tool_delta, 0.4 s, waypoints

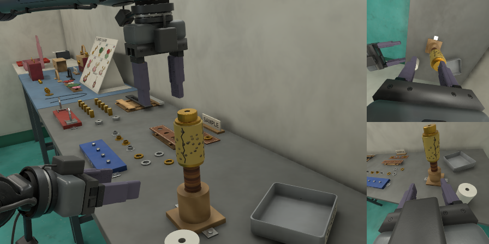R -130 273 506, 63 34 69, 74 0 -67, 64. L -51 148 592, 0 100 0, 85 0 53, 56. Base. Camera 417, -2 33 95, 100 7 0

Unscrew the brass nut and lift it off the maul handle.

R500500500500500500500 L500500500500500500500 B546492481
